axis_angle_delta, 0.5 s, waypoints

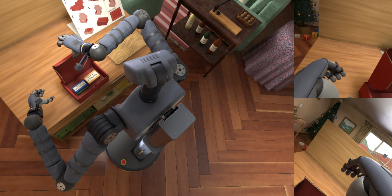R 507 116 1120, 46 15 -87, 83 27 49, 68, tips 15 5 124, 21 88 125, 4 88 125, -13 89 122, -28 90 109. L 465 322 930, 24 -70 -67, -94 -33 0, 50, tips 15 -15 124, 21 -80 126, 4 -79 125, -12 -80 122, -28 -81 109. Base. Camera -91 286 1917, 18 -36 -91, -66 -73 16

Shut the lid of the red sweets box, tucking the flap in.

right position: 1.1 0.1 -0.1; rotation: 0.14 -0.91 0.39 0.5; gripper: 6.5; thumb: 0.0 0.5 0.0; index: 0.0 -0.4 0.0; middle: 0.0 -0.4 0.0; ring: 0.0 -0.4 0.0; little: 0.0 -0.4 0.0
left position: 0.3 0.1 -0.3; rotation: 0.37 -0.50 -0.78 2.9; gripper: 5.3; thumb: 0.0 0.5 0.0; index: 0.0 -0.4 -0.1; middle: 0.0 -0.4 0.0; ring: 0.0 -0.4 0.0; little: 0.0 -0.5 0.0
base: 0.0 0.0 0.0
